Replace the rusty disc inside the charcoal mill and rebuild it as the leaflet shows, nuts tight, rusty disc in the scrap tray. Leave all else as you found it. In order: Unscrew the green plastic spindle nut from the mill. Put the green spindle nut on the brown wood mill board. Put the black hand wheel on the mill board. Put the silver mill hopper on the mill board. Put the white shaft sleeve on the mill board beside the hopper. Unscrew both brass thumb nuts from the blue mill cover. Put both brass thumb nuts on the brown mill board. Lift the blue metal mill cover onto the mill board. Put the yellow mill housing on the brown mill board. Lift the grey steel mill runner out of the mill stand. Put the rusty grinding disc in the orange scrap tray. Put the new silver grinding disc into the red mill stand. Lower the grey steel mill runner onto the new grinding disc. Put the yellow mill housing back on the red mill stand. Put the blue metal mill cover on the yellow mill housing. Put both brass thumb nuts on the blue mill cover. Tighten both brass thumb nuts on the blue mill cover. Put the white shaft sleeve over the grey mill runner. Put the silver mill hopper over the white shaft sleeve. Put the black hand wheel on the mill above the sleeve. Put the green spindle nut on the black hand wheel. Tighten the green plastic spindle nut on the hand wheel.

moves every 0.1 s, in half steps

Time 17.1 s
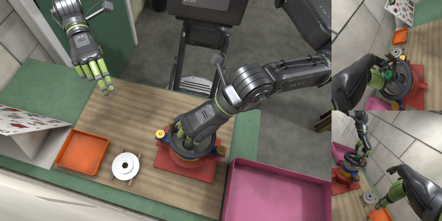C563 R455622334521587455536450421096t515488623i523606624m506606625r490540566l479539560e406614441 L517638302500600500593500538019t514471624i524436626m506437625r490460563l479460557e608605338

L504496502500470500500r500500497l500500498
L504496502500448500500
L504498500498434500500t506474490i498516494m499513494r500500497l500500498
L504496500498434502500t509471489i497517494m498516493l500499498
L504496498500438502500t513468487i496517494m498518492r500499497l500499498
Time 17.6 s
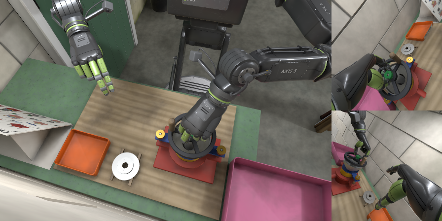C563 R455622334521587455536450421096t515488623i523606624m506606625r490540566l479539560e406613441 L517638302500600500567500574018t507470623i525439625m507435626r490460559l479460553e607603338

L506496498500440500500t516468487l500499498e468482493
L506496498500446500500i496515494
L506496498500464500500t517468486i496517493r499499499l500499499
hold
hold
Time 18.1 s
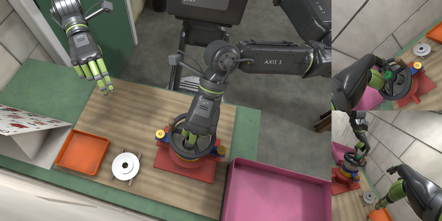C563 R455622334521587455536450421096t515488623i523606624m506606625r490540566l479539560e406614441 L517638302499600500536500593017t509469623i526440625m505436625r490459557l478458551e602600337

Lt516468487r500498499
L504498500500500500500
Lt517468486
hold
hold
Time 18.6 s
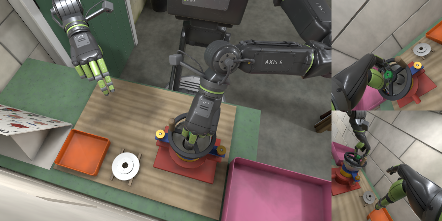C563 R455622334521587455536450421096t515488623i523606624m506606625r490540566l479539560e406614441 L517638302499600500536501593017t512470624i526439625m505436625r490457556l478458551e602600337

L502498502500500500500
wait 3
Lt513469487i495517493m500516492
Lt506484496i497508498m500508497
Lt500501500i500499500m501500500
Lt500502500i500498500m500498500
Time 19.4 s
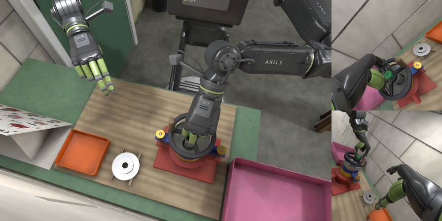C563 R455622334521587455536450421096t515488623i523606624m506606625r490540566l479539560e406613441 L517638302499600500537501593019t514471624i526438626m505436626r490457556l478458551e602600337

Lt500504500i501496500m500496500
Lt501510500i500487500m500489500r500502502l500501502
Lt501511500i499485499m501486499r500501504l501502503
Lt501507500i498490500m501493500r500502507l501502506
Lt501502500i498498500m501499500l500501504
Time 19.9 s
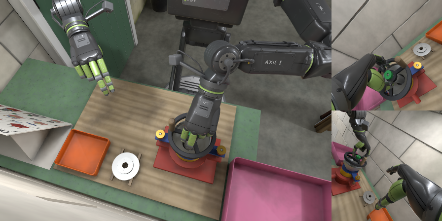C563 R455622334521587455536450421096t515488623i523606624m506606625r490540566l479539560e406613441 L517638302499600500536500593045t514482624i525423625m505422625r490459560l479460554e602600337

Lr500500504l500500502
Lr500500502l500500502
L504498500500508500500r500500502
L506496498500522498500
L506496498500542498500r500500502l501500501
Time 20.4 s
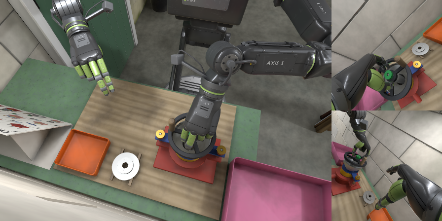C563 R455622334521587455536450421096t515488623i523606624m506606625r490540566l479539560e406613441 L517638302500600500543500590043t515482624i524425626m506424625r490459565l478461558e603601337

L504498500500562500500r500501501l501500501
L504500500500576500500e534500508
L504498502500584500500
L502496502500580502500
L502498500500550502500
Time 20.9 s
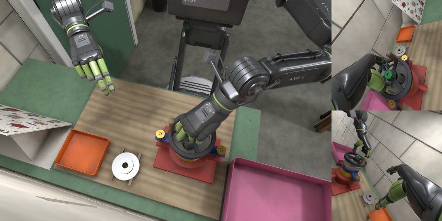C563 R456622334521587455536450421096t515488623i523606624m506606625r490540566l479539560e406614441 L517637302500600500590500544043t515482624i524425626m506424625r490460566l479461559e609602338

hold
R502498502
hold
hold
hold
